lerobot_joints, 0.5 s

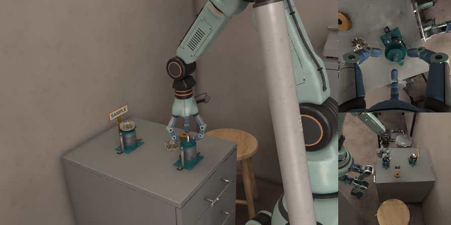R joints -6 6 121 -5 40 -124, 390 33 103, -2 -3 -100, -69 73 -1, 61, tips 0 -39 140, 33 19 140, -34 19 140. Torso joints 21. Base. Camera -290 747 624, 67 -63 -40, -70 -71 -6
{"j1.pos": -6.1, "j2.pos": 6.3, "j3.pos": 120.9, "j4.pos": -4.5, "j5.pos": 40.2, "j6.pos": -124.0, "grip.pos": 43, "thumb_x.pos": 0.0, "thumb_y.pos": -38.9, "thumb_z.pos": 140.1, "index_x.pos": 33.3, "index_y.pos": 19.5, "index_z.pos": 140.1, "middle_x.pos": -33.5, "middle_y.pos": 19.1, "middle_z.pos": 139.9, "t1.pos": 20.9, "forward.pos": 0.0, "left.pos": 0.0, "turn_left.pos": 0.0}

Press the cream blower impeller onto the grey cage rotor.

{"j1.pos": -6.1, "j2.pos": 6.4, "j3.pos": 121.0, "j4.pos": -4.5, "j5.pos": 40.2, "j6.pos": -124.0, "grip.pos": 100, "thumb_x.pos": 0.0, "thumb_y.pos": -81.4, "thumb_z.pos": 146.2, "index_x.pos": 71.2, "index_y.pos": 40.6, "index_z.pos": 146.2, "middle_x.pos": -71.3, "middle_y.pos": 41.4, "middle_z.pos": 146.0, "t1.pos": 20.9, "forward.pos": 0.1, "left.pos": 0.0, "turn_left.pos": 0.0}
